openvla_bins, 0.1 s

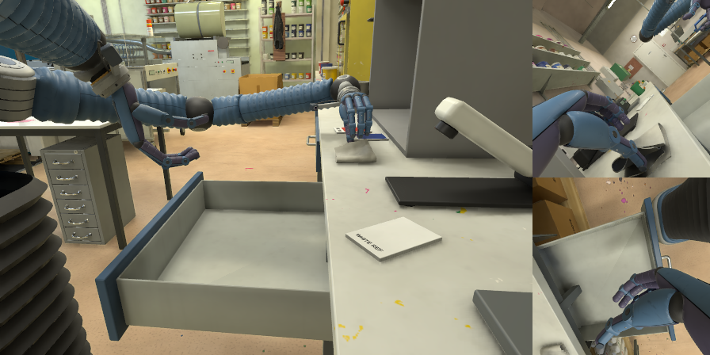R -129 -76 623, 89 17 42, -28 93 21, 52, tips 15 8 144, 23 75 142, 6 75 142, -10 76 137. L 211 -92 822, 0 93 -37, 5 36 93, 52, tips 15 -8 144, 23 -75 142, 6 -75 142, -10 -76 137. Camera 1111, -3 -94 -35

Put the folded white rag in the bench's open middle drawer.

128 128 128 128 128 128 116 128 128 128 128 128 128 128 128 128 128 128 128 128 125 130 128 128 128 115 128 128 128 128 128 128 128 128 128 128 128 128
